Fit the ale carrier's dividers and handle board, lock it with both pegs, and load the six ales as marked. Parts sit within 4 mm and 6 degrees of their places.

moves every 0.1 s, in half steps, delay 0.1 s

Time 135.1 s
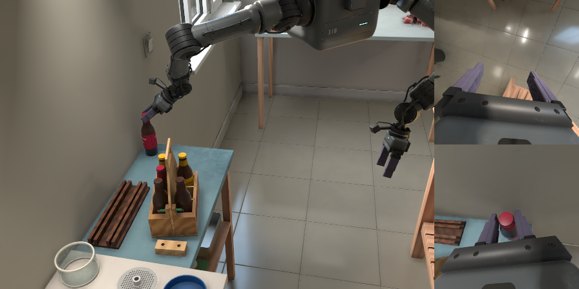C534 R417722644422562500501500600030e471622585 L635739554471594480514525596094e715652607

hold
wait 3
R501486498
R505474493
R517464474
R533460453
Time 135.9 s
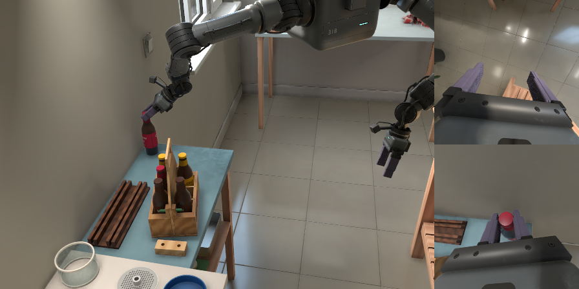C534 R418720643422563500501500600030e472620584 L635739554471594480514525596094e715652607

R548462431
R558464424
R562466419499500502500
R563468421
R564470420
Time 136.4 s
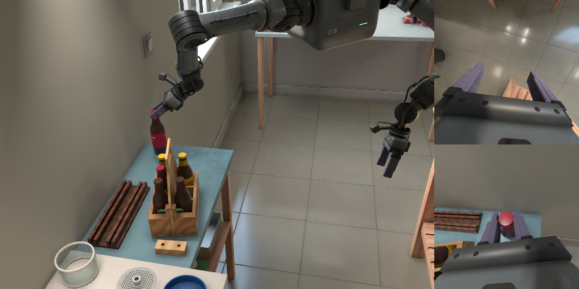C534 R432710626422562501501500600030e477606569 L635738554471594480514525596094e715652607

R564472424
R557474430
R552478439
R548478444
R549478442e493504508
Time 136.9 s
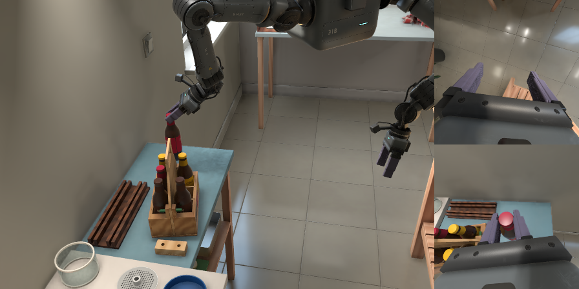C534 R449703606422563501501500600030e482589566 L635738554471594480514525596094e715652607

R549476440e500522489
R539478449e500524489
R528482462e498518495
R523486468e500516494
R522486470e508510486
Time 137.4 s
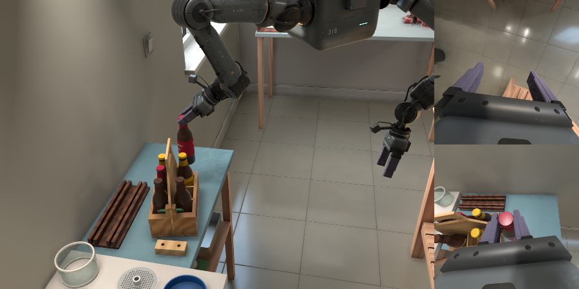C534 R461698591422562500501500600030e481593565 L635738554471594480514525596094e715652607

R523486468e525502465
R529482458e547492441
R542478443500498500500e564480430
R549474429e572468436
R549470418e588446440
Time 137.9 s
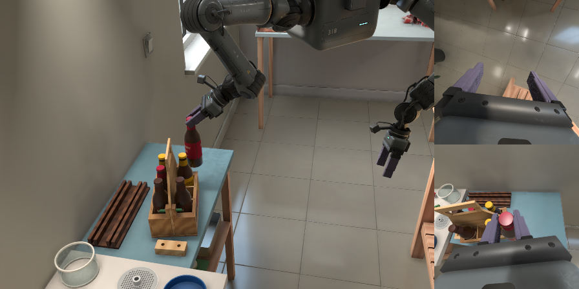C534 R469694580422562500500500600030e491591554 L635739554471594480514525596094e715652607

R539466412498498499500e598426452
R517464412e570422486
R488466420499498502500e525434518
R455474433499498502500e492450536
R436488445497496501500e471472540
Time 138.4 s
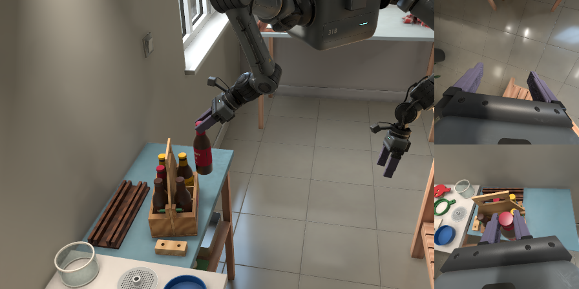C534 R477685558422562500499500600030e508573547 L635739554471594480514525596094e715652607

R429510457e459502533
R436532473
R456548487500498500500
R477550493
R492536499
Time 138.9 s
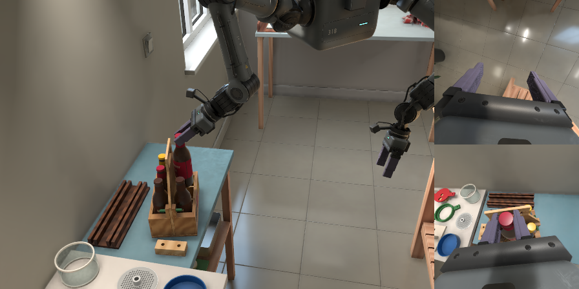C534 R460691547422562497497500600030e499575553 L635739554471594480514525596094e715652607

R498518499
R501510498
R500506500
R500504500
R500502500
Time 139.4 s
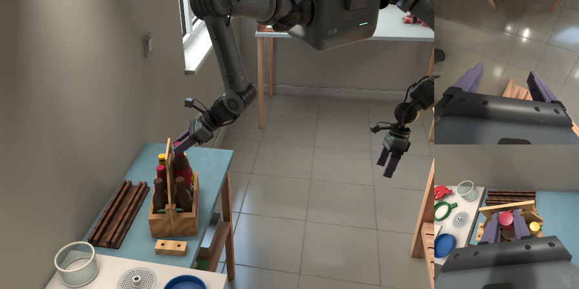C534 R459697547422562497497500600030e496582552 L635739554471594480514525596094e715652607

R500500500
hold
hold
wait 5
R497500501
R496504500
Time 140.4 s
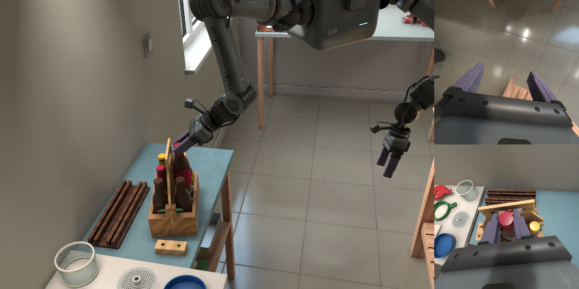C534 R459698547422563497497501600030e496582552 L635739554471594480514525596094e715652607

R498506499
R501506498
R500508500
R500508500
R500506500
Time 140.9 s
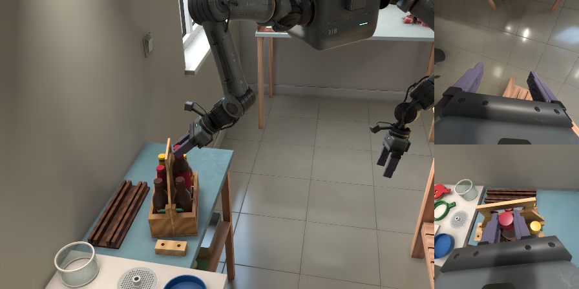C534 R459701547422562497497501600030e494586552 L635739554471594480514525596094e715652607

R500502500
hold
hold
R498514499e497518497
R498530499e491538496
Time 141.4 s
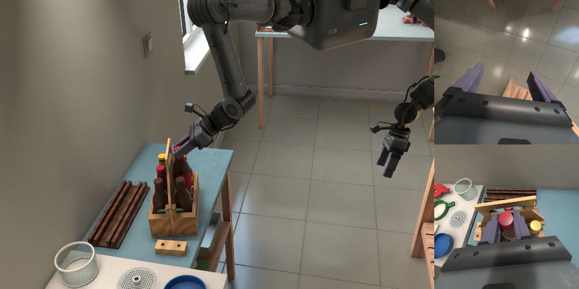C534 R459702547422562497497501600030e494586552 L635739554471594480514525596094e715652607

R502546501e483556500
R501554498502498501500e476566508
R500554500e476562512
R500546500e480554514
R500532500e488538508
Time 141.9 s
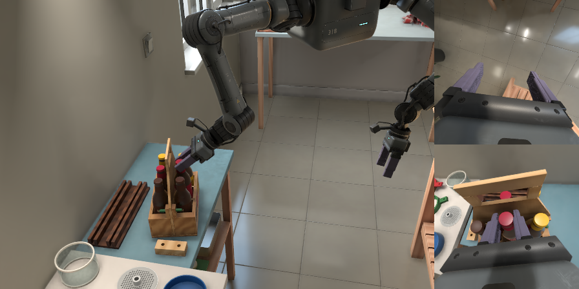C534 R459717547422562497496500600030e488604554 L635738554471594480514525596094e715652607

R500520500
hold
R501500498
hold
hold
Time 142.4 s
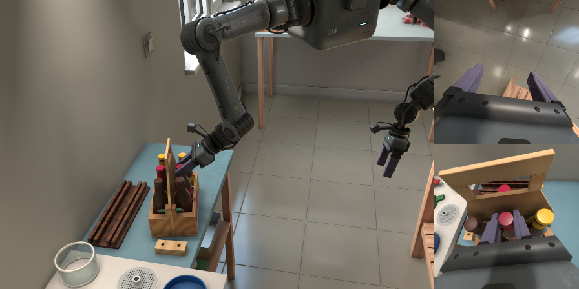C534 R458720547422562497496500600030e487607554 L635739554471594480514525596094e715652607

R500498500
R500498500500500500500
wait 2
R500500500500500500510
R500500500500500500509
hold
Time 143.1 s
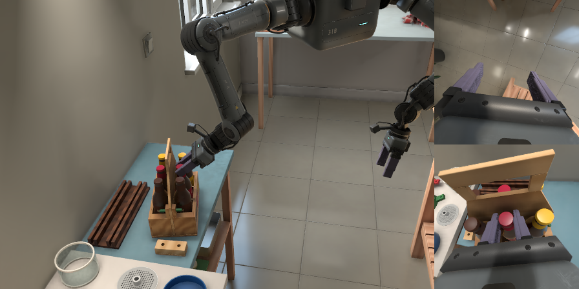C534 R458720547422562497496500600030e487607554 L635739554471594480514525596094e715652607

hold
hold
R506490500
R517476500
R528460500e514476486
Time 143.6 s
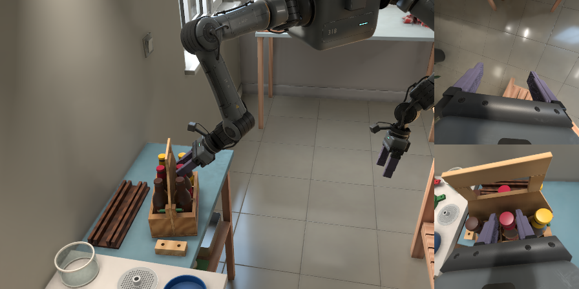C534 R460718547422562497496500600039e487607554 L635739554471594480514525596094e715652607

R539448500e533454470
R545432500e562428451
R547418501502502501540e586408445
R549412502502502501540e595402455
R548414504500502500540e576410482
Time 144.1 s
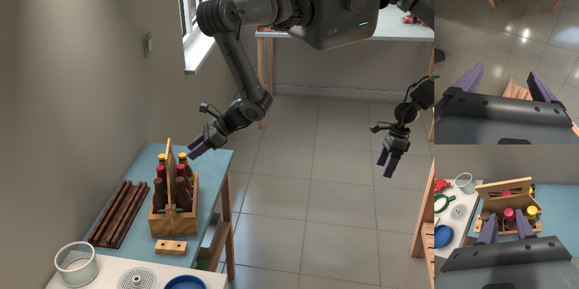C534 R473698547422562497496500600039e505585543 L635738554471594480514525596094e715652607

R537434504500502500540e545434500
R523456502502500501540e521460506
R513476499502500501538e509482506
hold
hold
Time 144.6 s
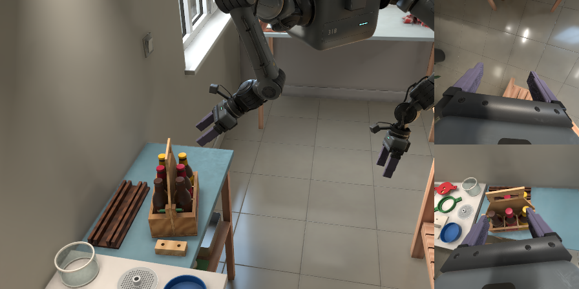C534 R479687548421562498497499600079e511575544 L635739554471594480514525596094e715652607

R500500500
hold
hold
hold
hold
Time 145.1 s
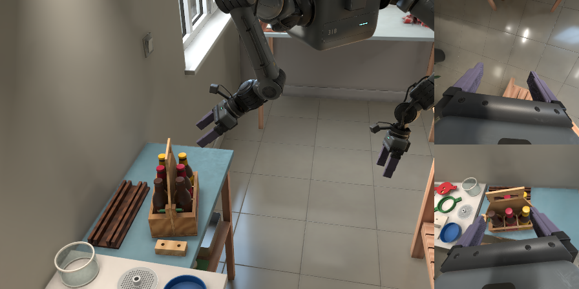C534 R479687548421562498497499600094e511575544 L635739554471594480514525596094e715652607

hold
hold
hold
hold
hold
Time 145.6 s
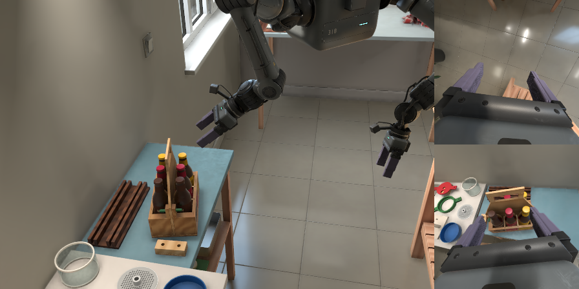C534 R479687548421562498497499600094e511575544 L635739554471594480514525596094e715652607

done
